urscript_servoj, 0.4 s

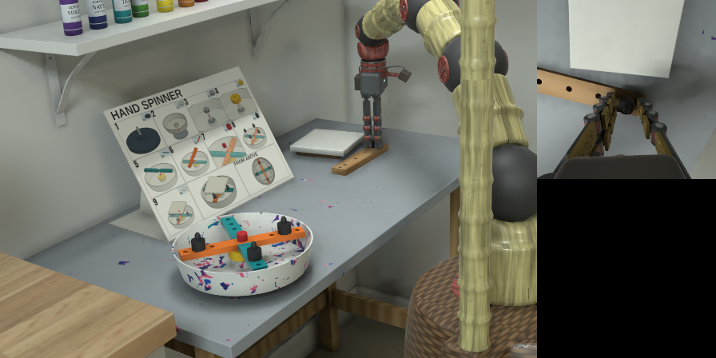R joints 34 43 18 51 0 68 -61, 674 -430 42, 1 0 -100, 45 -89 1, 36. Torso joints 25. Base. Camera -615 1110 703, 70 -63 -35, -69 -72 -8
servoj([0.5944, 0.7547, 0.3071, 0.8830, 0.0050, 1.1838, -1.0592])
rq_move(186)
set_torso([0.025])
set_base([0.000, 0.000, 0.0000])

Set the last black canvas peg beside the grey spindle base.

servoj([0.5927, 0.7564, 0.3115, 0.8861, 0.0035, 1.1733, -1.0571])
rq_move(255)
